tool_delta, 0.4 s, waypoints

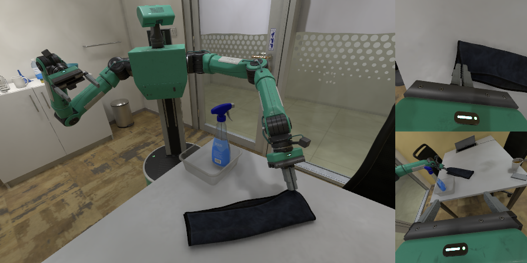R -460 219 719, 75 44 -49, -60 15 -78, 110. L 288 508 460, 16 81 -56, -96 1 -27, 4. Camera 1322, -3 51 86, 100 6 0

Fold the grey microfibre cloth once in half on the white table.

R500500500500500500500 L471493521499500501502
